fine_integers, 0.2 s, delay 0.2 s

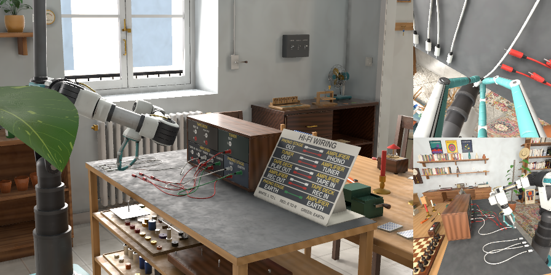R 331 -26 39, -35 10 -93, -11 -99 -7, 4, tips 0 -12 198, 3 5 196, -6 5 198. Base. Camera -819 -2287 700, 57 79 -20, 81 -59 0
33133,-2553,3892,-30007,1453,5439,441,0,-1208,19788,293,526,19610,-574,516,19771,0,0,0

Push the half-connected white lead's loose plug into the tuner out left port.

37056,-10959,10393,-26053,12458,4316,2055,0,1033,18874,-1533,-1170,18498,1563,-1267,18552,2,-4,2
